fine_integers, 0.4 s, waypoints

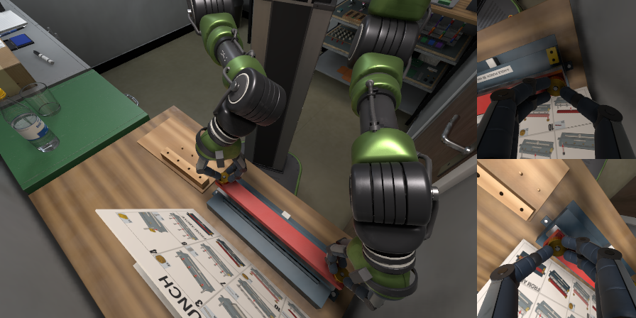R 470 -24 130, -2 4 -100, -44 89 4, 12, tips 0 -13 142, 12 16 145, -12 17 145. L 597 269 131, -3 -3 -100, 73 68 -5, 12, tips 0 13 142, 12 -16 145, -12 -15 145. Base. Camera 733 97 604, -55 -17 -82, -33 95 2
46959,-2371,13014,7153,-30454,-642,1242,0,-1336,14167,1152,1553,14484,-1151,1680,14501,59743,26887,13058,-12437,-28651,681,1222,0,1345,14194,1152,-1644,14504,-1152,-1529,14503,0,0,0

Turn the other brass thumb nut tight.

47069,-2405,12883,7036,-30508,-660,5111,0,-3393,14581,1152,3214,14633,-1152,3234,14640,59715,26919,12895,-12523,-28585,684,5175,0,3486,14506,1152,-3221,14641,-1152,-3196,14644,-3,-54,-3
